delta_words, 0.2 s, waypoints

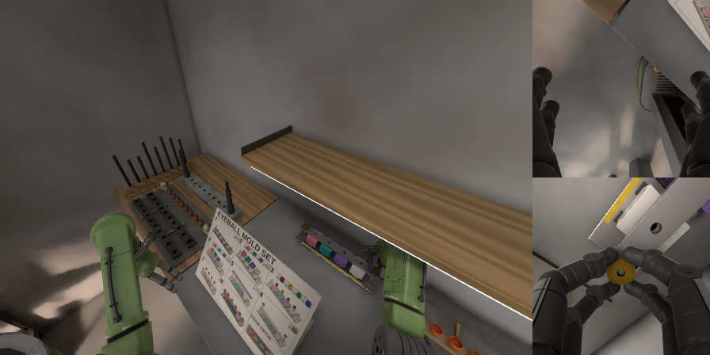R 396 660 337, 0 100 0, 3 0 100, 3, tips 18 -10 146, 18 9 146, -18 10 146, -18 -9 146. L -353 609 276, 0 100 0, 100 0 -7, 126, tips 18 74 147, 18 -74 147, -18 -74 147, -18 74 147. Base. Camera 745, 0 59 80, 100 0 0

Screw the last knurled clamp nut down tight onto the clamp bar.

R up 1 cw 29 close 3t500505498i501493497m501491496r501506497 L right 0 B500500500
